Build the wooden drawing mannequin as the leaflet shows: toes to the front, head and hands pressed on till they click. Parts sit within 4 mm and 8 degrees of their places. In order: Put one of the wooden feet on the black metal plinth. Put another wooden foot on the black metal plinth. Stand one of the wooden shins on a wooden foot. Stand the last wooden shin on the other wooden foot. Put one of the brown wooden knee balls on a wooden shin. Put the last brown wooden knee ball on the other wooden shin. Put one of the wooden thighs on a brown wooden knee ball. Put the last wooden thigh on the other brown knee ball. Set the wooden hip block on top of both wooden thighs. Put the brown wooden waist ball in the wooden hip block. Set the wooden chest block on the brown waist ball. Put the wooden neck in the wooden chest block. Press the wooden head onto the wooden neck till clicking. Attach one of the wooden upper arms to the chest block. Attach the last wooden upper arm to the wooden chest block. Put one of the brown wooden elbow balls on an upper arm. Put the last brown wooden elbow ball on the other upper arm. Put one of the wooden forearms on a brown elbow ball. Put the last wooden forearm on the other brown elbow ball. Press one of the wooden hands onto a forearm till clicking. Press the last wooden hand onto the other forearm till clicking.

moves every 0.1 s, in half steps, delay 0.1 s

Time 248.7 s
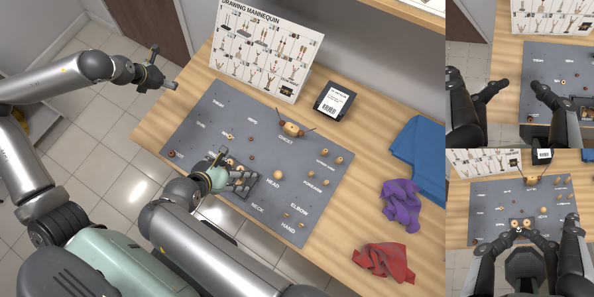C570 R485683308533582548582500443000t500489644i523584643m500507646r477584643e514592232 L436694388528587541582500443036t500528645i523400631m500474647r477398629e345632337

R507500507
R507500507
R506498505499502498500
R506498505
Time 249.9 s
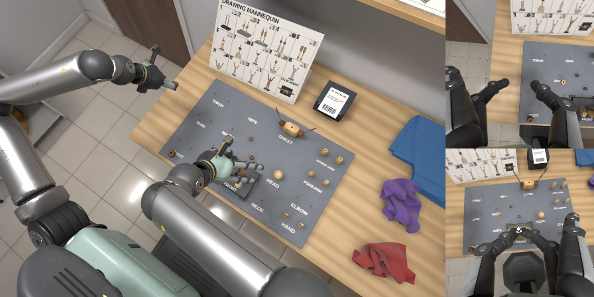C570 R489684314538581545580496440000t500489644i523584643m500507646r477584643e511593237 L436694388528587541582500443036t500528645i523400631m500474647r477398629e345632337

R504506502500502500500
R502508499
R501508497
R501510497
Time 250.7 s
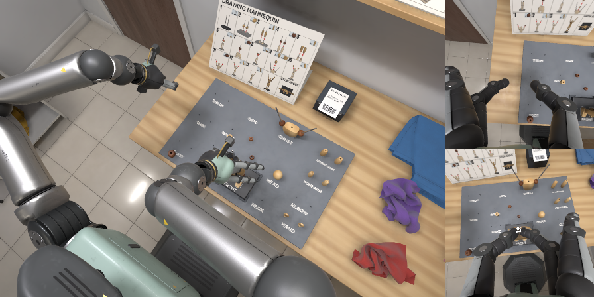C570 R489688314538581545579496439000t500489644i523584643m500507646r477584643e511595240 L436694388528587541582500443036t500528645i523400631m500474647r477398629e345632337

hold
R502502496
R502508496
R502510496499500498500
R502508496
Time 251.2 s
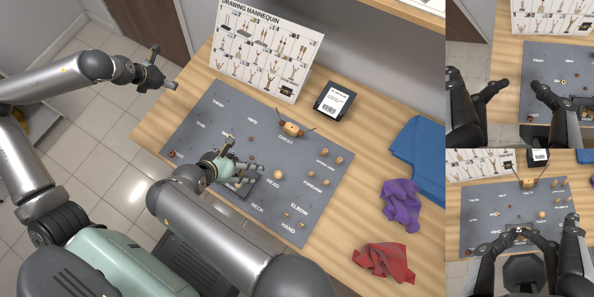C570 R490690314539581545579496439000t500489644i523584643m500507646r477584643e511596241 L436694388528587541582500443036t500528645i523400631m500474647r477398629e345632337

R501504497
hold
hold
hold
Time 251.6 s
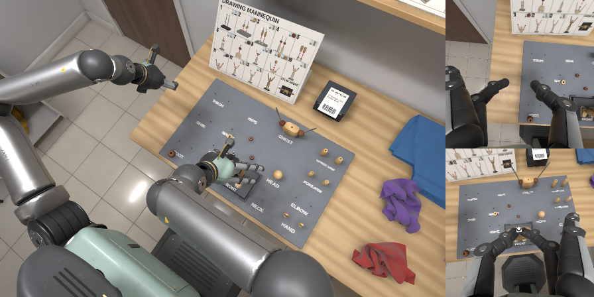C570 R490691314539581544579495439000t500489644i523584643m500507646r477584643e511596241 L436694388528587541582500443036t500528645i523400631m500474647r477398629e345632337

R501500497e497498499
R501504497
R499504496
R501498497
hold
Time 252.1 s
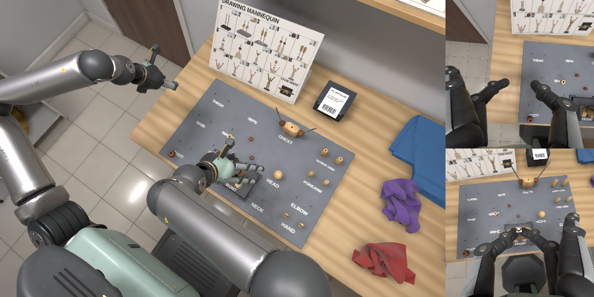C570 R489691314539581544579495439000t500490644i523584643m500507646r477584643e510596241 L436694388528587541582500443036t500528645i523400631m500474647r477398629e345632337

hold
hold
hold
hold
Rt500513494m500480490
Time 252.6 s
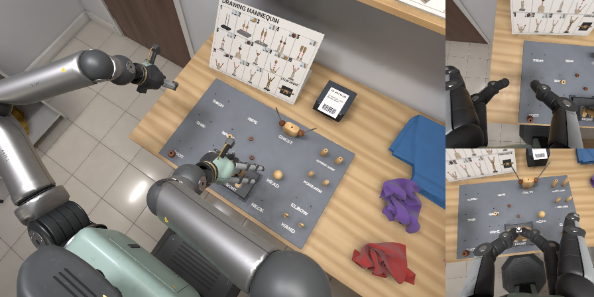C570 R490691314539581544579495439000t500489644i523584643m500507646r477584643e510596241 L436694388528587541582500443036t500528645i523400631m500474647r477398629e345632337

Rt500506497i500502499m500491496r500502499
R501498494t500499500i500501500m500499500r500501500
Rm500501500
Rt500499500
R501500497i500499500m500501500r500499500
Rt500498500i500503498m500503500r500503498
Rt500494500i500506496m500507500r500506497
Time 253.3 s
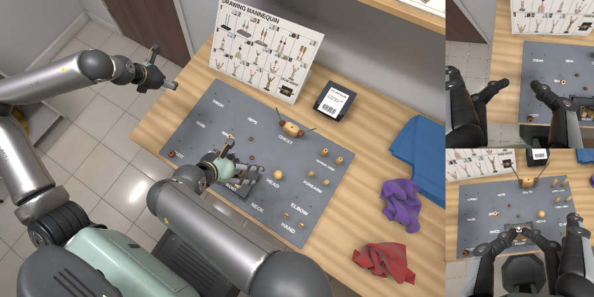C570 R490691314539581544579495439005t500487645i523583643m500509647r477584643e510596241 L436694388528587541582500443036t500528645i523400631m500474647r477398629e345632337

Rt500489500i500512492m500510500r500512492
Rt500487500i500512492m500512500r500510493
Rt500487500i500511492m500512500r500506496
Rt500489500i500508493m500511500r500504497
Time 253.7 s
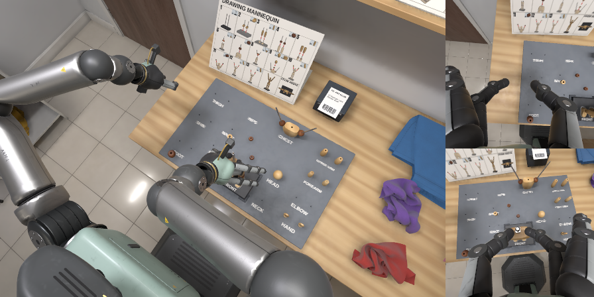C570 R490691314539581544579495439025t500477645i523596635m500520647r477594637e510596241 L436694388528587541582500443036t500528645i523400631m500474647r477398629e345632337

Rt500494500r500505496
Ri500504496r500506495
Ri500503498
Ri500502498r500504496
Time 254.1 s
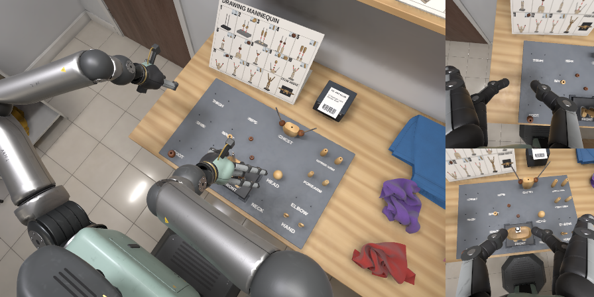C570 R490691314539581544579495439041t500470645i523598633m500529647r477599632e510596241 L436694388528587541582500443036t500528645i523400631m500474647r477398629e345632337

Ri500504496
Rr500502498
hold
R497494492r500503498
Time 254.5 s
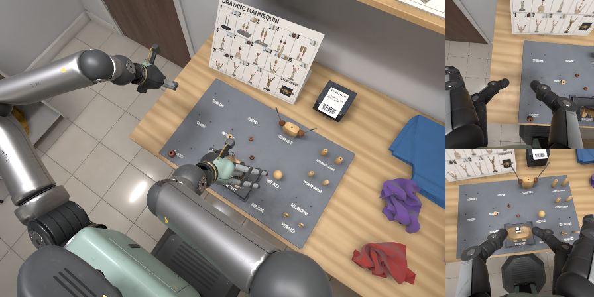C570 R490691314539581544579495439042t500470645i523601630m500529647r477599632e510596241 L436694388528587541582500443036t500528645i523400631m500474647r477398629e345632337

R490486485r500504496
R476480475501498502500r500502498
R460476470501496502500
R440492480498488501500
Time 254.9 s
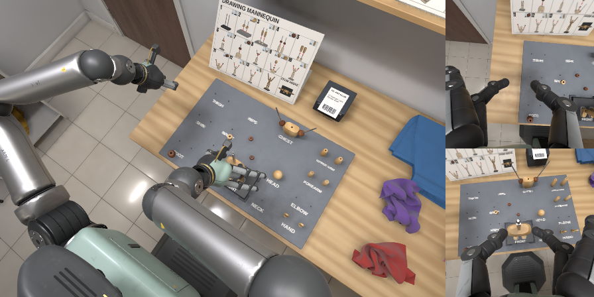C570 R486688311538581545580495440042t500470645i523603629m500529647r477602629e508593238 L436694388528587541582500443036t500528645i523400631m500474647r477398629e345632337

R421518501498478501500
R408538515498474504500
R407544520498472504500e460516547
R407546520498470504500
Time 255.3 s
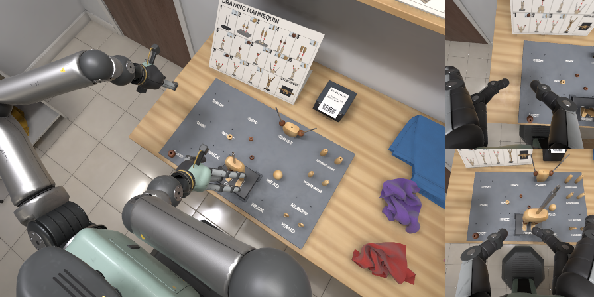C570 R468693312529582549589496454042t500470645i523603629m500529647r477602629e500595247 L435695388528587541582500443036t500528645i523400631m500474647r477398629e345632337

R409548519498470504500
R415556525498470504500
R424564531498470504500
R433574537498472504500
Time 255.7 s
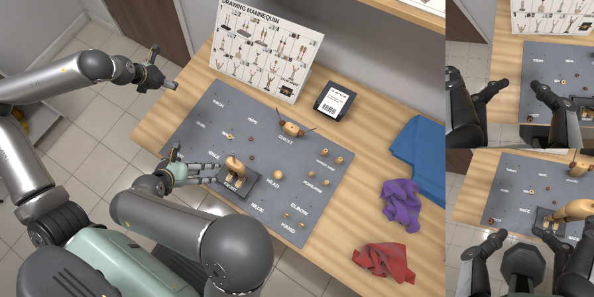C570 R448705318516584552597497475042t500470645i523603629m500529647r477602629e491602258 L436694388528587541582500443036t500528645i523400631m500474647r477398629e345631337

R442580540498474504500
R452584543499474503500e495578567
R457586544499474503500e507590566
R462588543498476504500e510600561
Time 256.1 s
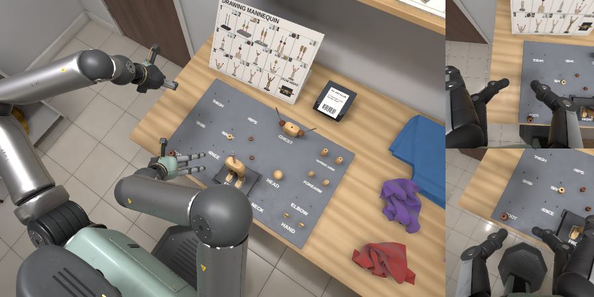C570 R435723327504585552600498494042t500470645i523603629m500529647r477602629e488618272 L435694388528587541582500443036t500528645i523400631m500474647r477398629e345631337

R463590545499476503500e514610556
R465582541498478501500e519614548
R471570535498480501500e519606535
R480552524500486500500e515582521
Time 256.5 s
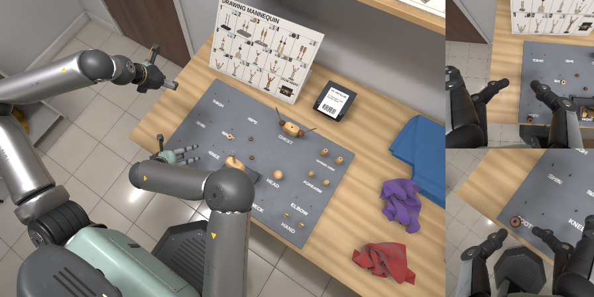C570 R426741336494586550599500512042t500470645i523603629m500529647r477602629e491641282 L436694388528587541582500443036t500528645i523400631m500474647r477398629e345631337

R489534515500490500500e508552512
R495516506e506528505
hold
hold
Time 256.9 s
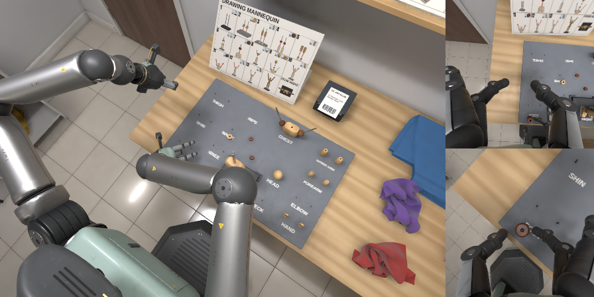C570 R423748340491587549598500518042t500470645i523603629m500529647r477602629e492648284 L436694388528587541582500443036t500528645i523400631m500474647r477398629e345631337

hold
hold
R502502499
R503506501e508518502
R504508499e511524502
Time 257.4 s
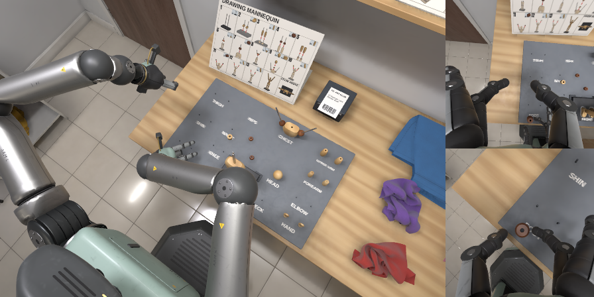C570 R424748340491587549598500518042t500470645i523603629m500529647r477602629e492648284 L436694388528587541582500443036t500528645i523400631m500474647r477398629e345631337

R504508499e507522503
R504508499e508520502
R503508501e504518502
R502510499e504522502
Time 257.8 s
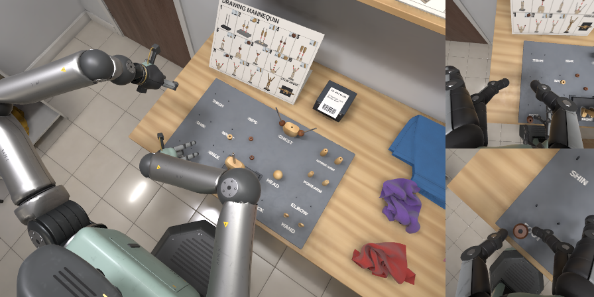C570 R424751340491587549598500518042t500470645i523603629m500529647r477602629e494654284 L436694388528587541582500443036t500528645i523400631m500474647r477398629e345631337

R502510499e506522501
R503510498e504520502
R501510497e503518501
R501510497e501520502
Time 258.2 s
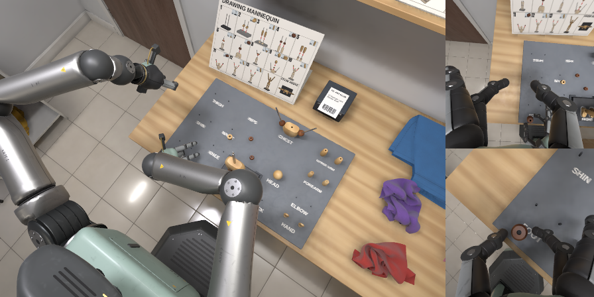C570 R425753340491587549598500518042t500470645i523603629m500529647r477602629e495658285 L436694388528587541582500443036t500528645i523400631m500474647r477398629e345632337

R501510497e503518501
R501508497
R501498497
hold
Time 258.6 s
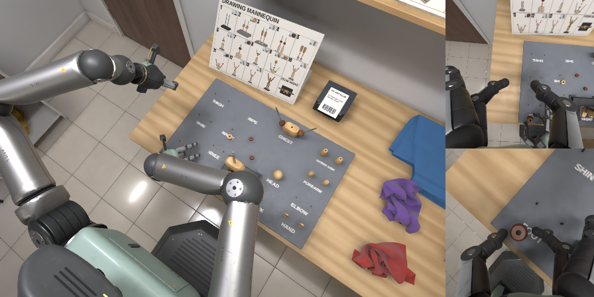C570 R425755340491586549598500518042t500470645i523603629m500529646r477602629e496660285 L436694388528587541582500443036t500528645i523400631m500474647r477398629e345632337

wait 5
Rm500499500
Rt500504500m500496500
Rm500495500
Rt500505500m500495500
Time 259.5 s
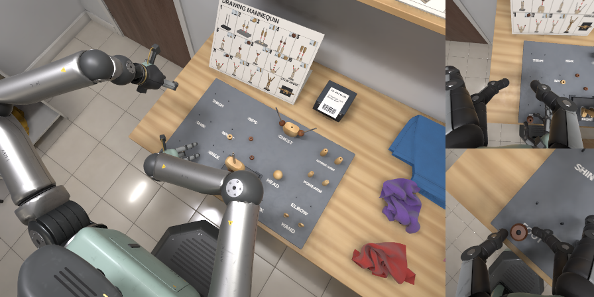C570 R425755340491587549598500518039t500471645i523603629m500528647r477602629e496660285 L436694388528587541582500443036t500528645i523400631m500474647r477398629e345632337

Rt500504500m500495500
Rt500504500m500495500
Rt500504500m500495500
Rt500504500m500495500
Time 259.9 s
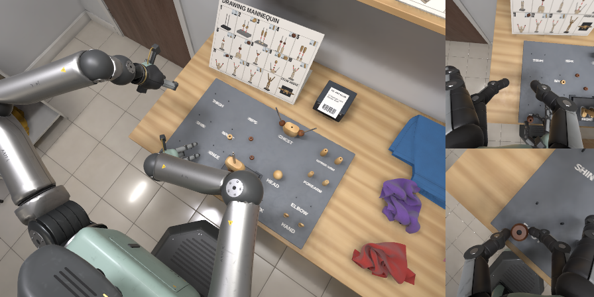C570 R425755340491587549598500518030t500475645i523603629m500523647r477602629e496660285 L436694388528587541582500443036t500528645i523400631m500474647r477398629e345632337

Rt500502499i500499501m500495498
Rt500507498i500497503m500487496r500495504
Rt500509497i500494505m500483494r500494505
Rt500506498i500494505m500491497r500494505
Rt500505499i500494505m500494498r500494505
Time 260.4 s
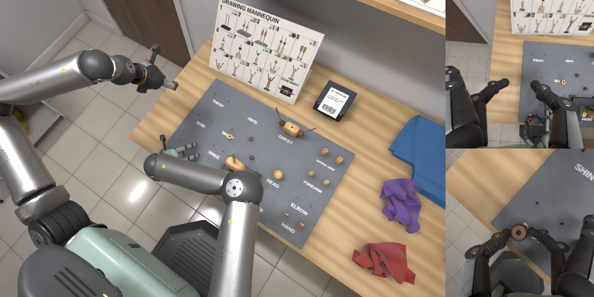C570 R425755340491587549598500518026t500476645i523599632m500520646r477598633e496660285 L436694388528587541582500443036t500528645i523400631m500474647r477398629e345632337

Ri500494505r500494505
Ri500493505m500493498r500493505
Ri500493505r500493504
Rt500506498i500494504m500491497r500495503
